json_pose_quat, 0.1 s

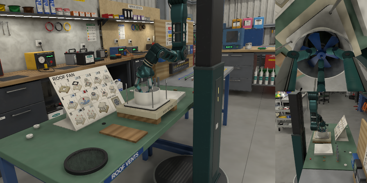R 141 290 924, -1 0 -100, -87 -50 0, 35, tips 0 -26 152, 22 13 152, -22 13 152. Base. Camera -502 1217 1233, 59 -77 -26, -80 -59 -6
{"arm": {"position": [0.141, 0.290, 0.924], "rotation": [0.000, 0.866, -0.499, -0.004], "gripper": 0.035, "thumb": [0.000, -0.026, 0.152], "index": [0.022, 0.013, 0.152], "middle": [-0.022, 0.013, 0.152]}, "base": [0.000, 0.000, 0.000]}

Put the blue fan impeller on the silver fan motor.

{"arm": {"gripper": 0.038, "thumb": [0.000, -0.027, 0.152], "index": [0.024, 0.014, 0.152], "middle": [-0.023, 0.014, 0.152]}}
